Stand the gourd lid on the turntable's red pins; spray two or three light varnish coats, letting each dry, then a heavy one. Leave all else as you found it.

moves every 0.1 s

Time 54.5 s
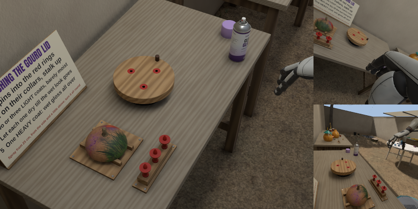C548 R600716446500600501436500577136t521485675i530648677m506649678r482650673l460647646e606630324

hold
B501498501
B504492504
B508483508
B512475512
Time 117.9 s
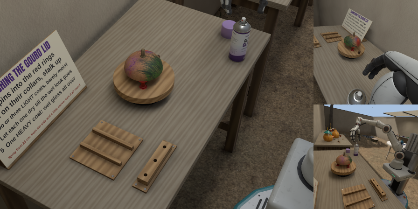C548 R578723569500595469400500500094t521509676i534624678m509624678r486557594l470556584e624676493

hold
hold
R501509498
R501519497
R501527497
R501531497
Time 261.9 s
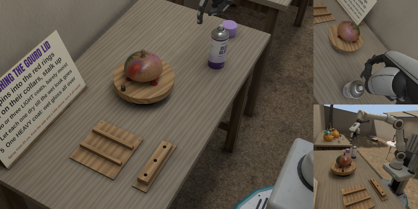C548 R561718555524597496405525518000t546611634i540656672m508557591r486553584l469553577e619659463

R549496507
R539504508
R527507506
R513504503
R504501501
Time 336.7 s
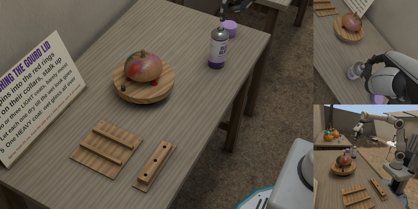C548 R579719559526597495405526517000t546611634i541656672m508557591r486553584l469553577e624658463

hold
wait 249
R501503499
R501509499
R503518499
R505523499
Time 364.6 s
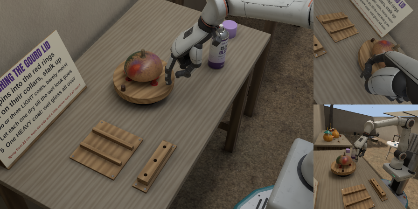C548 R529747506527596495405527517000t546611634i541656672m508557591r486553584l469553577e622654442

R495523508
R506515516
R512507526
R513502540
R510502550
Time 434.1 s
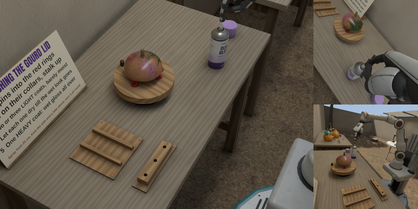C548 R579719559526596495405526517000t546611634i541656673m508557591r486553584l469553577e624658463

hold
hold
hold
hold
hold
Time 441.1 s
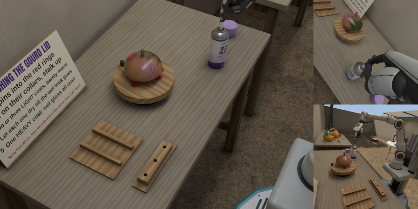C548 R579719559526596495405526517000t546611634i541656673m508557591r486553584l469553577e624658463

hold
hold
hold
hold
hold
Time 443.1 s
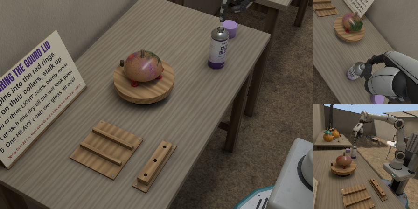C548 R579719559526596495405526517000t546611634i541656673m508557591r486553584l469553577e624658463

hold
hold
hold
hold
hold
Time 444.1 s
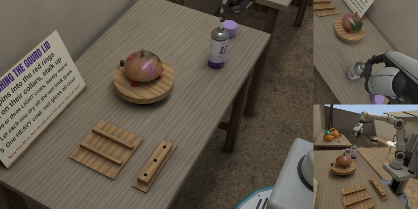C548 R579719559526596495405526517000t546611634i541656673m508557591r486553584l469553577e624658463

hold
hold
hold
hold
hold
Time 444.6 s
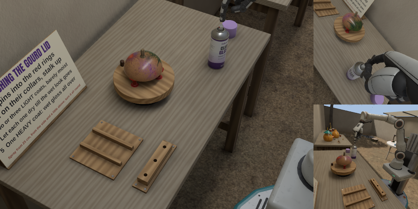C548 R579719559526596495405526517000t546611634i541656673m508557591r486553584l469553577e624658463

hold
hold
hold
hold
hold
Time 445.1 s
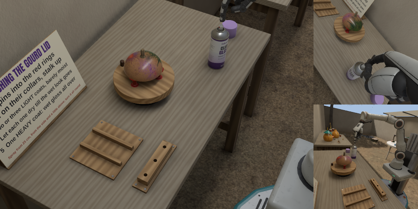C548 R579719559526596495405526517000t546611634i541656673m508557591r486553584l469553577e624658463

hold
hold
hold
hold
hold
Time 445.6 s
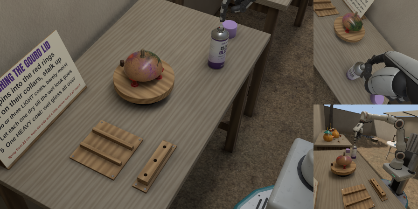C548 R579719559526596495405526517000t546611634i541656673m508557591r486553584l469553577e624658463

hold
hold
hold
hold
hold
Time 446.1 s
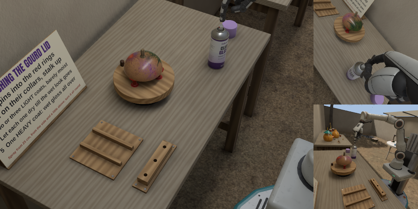C548 R579719559526596495405526517000t546611634i541656673m508557591r486553584l469553577e624658463

hold
hold
hold
hold
hold
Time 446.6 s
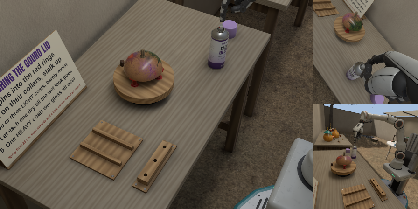C548 R579719559526596495405526517000t546611634i541656673m508557591r486553584l469553577e624658463

hold
hold
hold
hold
hold
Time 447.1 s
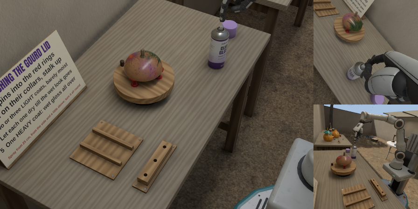C548 R579719559526596495405526517000t546611634i541656673m508557591r486553584l469553577e624658463

hold
hold
hold
hold
hold
hold
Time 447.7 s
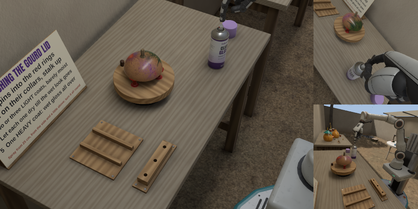C548 R579719559526596495405526517000t546611634i541656673m508557591r486553584l469553577e624658463

hold
hold
hold
hold
hold
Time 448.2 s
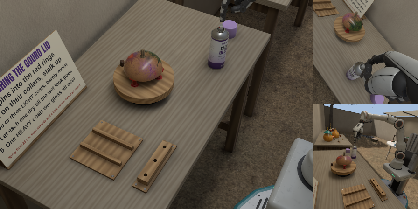C548 R579719559526596495405526517000t546611634i541656673m508557591r486553584l469553577e624658463

hold
hold
hold
hold
hold
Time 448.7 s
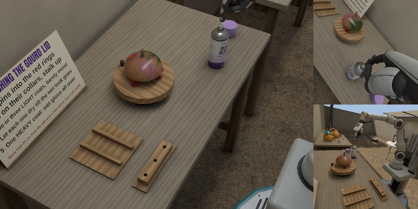C548 R579719559526596495405526517000t546611634i541656673m508557591r486553584l469553577e624658463

hold
hold
hold
hold
hold
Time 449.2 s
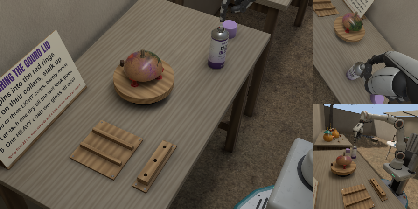C548 R579719559526596495405526517000t546611634i541656673m508557591r486553584l469553577e624658463

hold
hold
hold
hold
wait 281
R500503499
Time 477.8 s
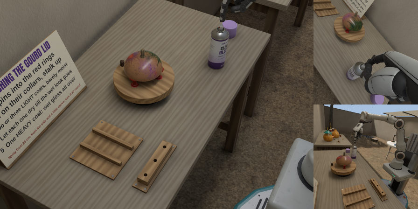C548 R579719559526596495405526517000t546611634i541656673m508557591r486553584l469553577e624658463

R501509499
R503517499
R505522499
R504516500
hold
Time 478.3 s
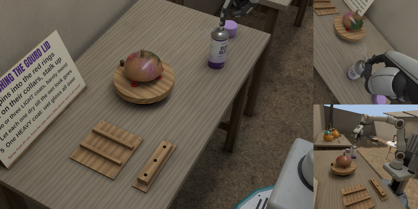C548 R580725559522597496404523517000t546611634i542657672m508557591r486553584l469553577e625658462

Ri499499500
hold
Ri499498500
hold
hold
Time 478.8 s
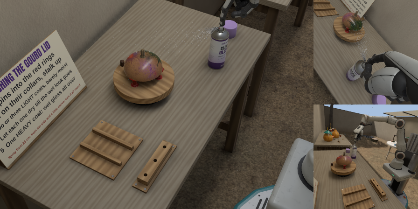C548 R580725559520598496404521517000t546611634i542657671m508557591r486553584l469553577e625658462

Ri498498501
hold
Ri498497502
hold
hold
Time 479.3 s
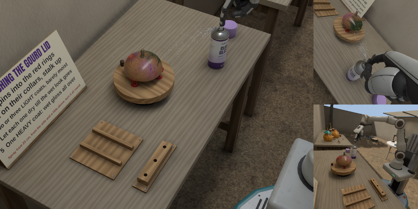C548 R580725559520598496404521517000t546611634i541656672m508557591r486553584l469553577e625658462

R501509499
hold
hold
hold
hold
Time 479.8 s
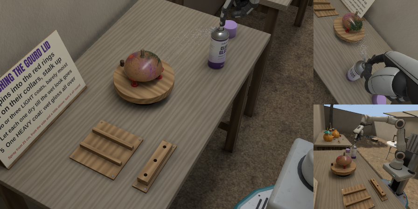C548 R580725559520598496404521517000t546611634i541656672m508557591r486553584l469553577e625658461

hold
hold
hold
hold
hold
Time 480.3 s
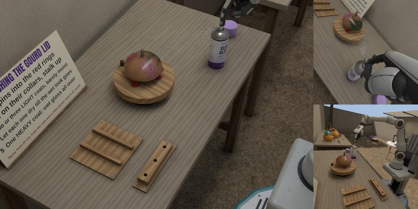C548 R580725559520598496404521517000t546611634i541656672m508557591r486553584l469553577e625658461

hold
hold
hold
hold
hold
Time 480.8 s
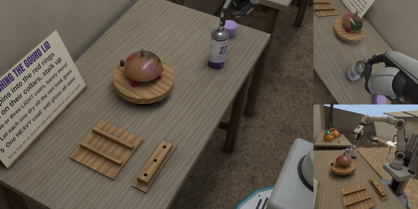C548 R580725559520598496404521517000t546611634i541656672m508557591r486553584l469553577e625658461

hold
hold
hold
hold
hold
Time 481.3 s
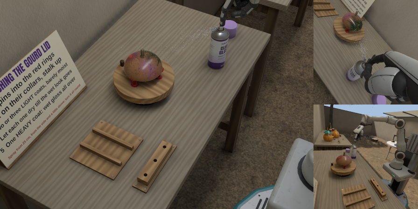C548 R580725559520598496404521517000t546611634i541656672m508557591r486553584l469553577e625658461

hold
hold
hold
hold
hold
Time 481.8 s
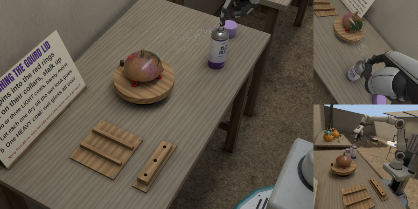C548 R580725559520598496404521517000t546611634i541656672m508557591r486553584l469553577e625658461

Ri499497501
hold
hold
hold
hold
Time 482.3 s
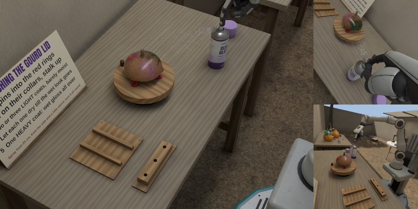C548 R580725559520598496404521517000t546611634i541656672m508557591r486553584l469553577e625658461

hold
hold
hold
hold
hold
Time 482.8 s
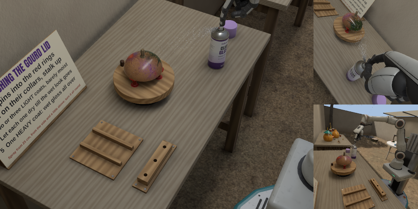C548 R580725559520598496404521517000t546611634i541656672m508557591r486553584l469553577e625658461

hold
hold
Ri499496501
hold
hold
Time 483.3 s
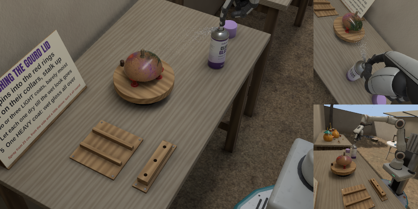C548 R580725559520598496404521517000t546611634i541656672m508557591r486553584l469553577e625658461

hold
hold
Ri499495502
hold
hold
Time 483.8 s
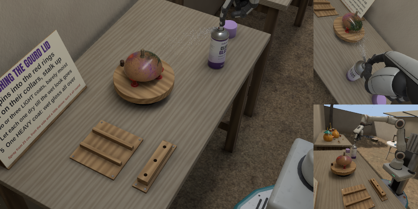C548 R580725559520598496404521517000t546611634i541656672m508557591r486553584l469553577e625658461

R499496500
R496484499
R493480493i499498502
R488479485i500503499
R480488473i501504499
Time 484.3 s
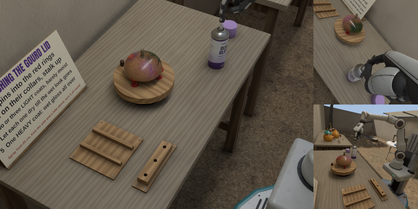C548 R577718556525597495405525517000t546611634i540653674m508557591r486553584l469553577e624658461

R472498463
R469507458
R468511456
R469515457
R470517457
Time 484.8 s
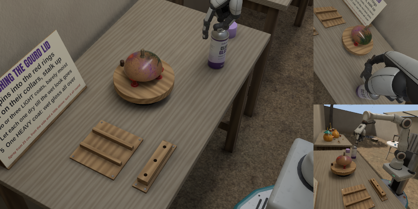C548 R560722534526596496405527517000t546611634i541656673m508557591r486553584l469553577e625654447

R471519458
R472518458
R471518458
R470519459
R467524466
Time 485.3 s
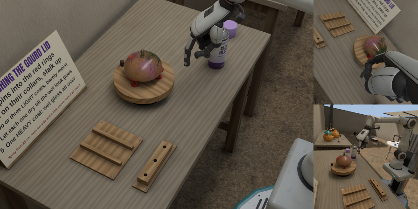C548 R544732512527596496405527517000t546611634i541656673m508557591r486553584l469553577e628653438

R466528476
R469530489
R474529498
R484526504
R494523508
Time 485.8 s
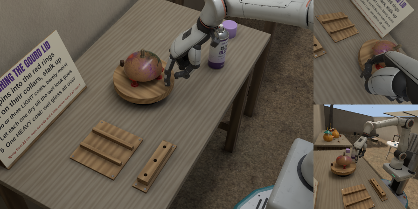C548 R528748506527596495405527517000t546611634i541656673m508557591r486553584l469553577e621654444

R505516516
R512509525
R513503538
R510502548
R500502553i499500499
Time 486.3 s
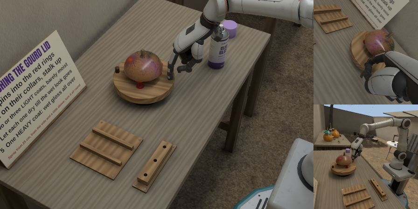C548 R532752522525597495405525517000t546611634i541656673m508557591r486553584l469553577e616656451

R490501552i499500499
R479498550
R474492545
R483477540
R498463534i500500501
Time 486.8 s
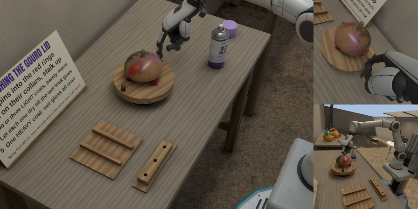C548 R523748547526596494405527517000t546611634i540656672m508557591r486553584l469553577e603666470

R517458524
R532461516
R542468507
R548471503
R550474500
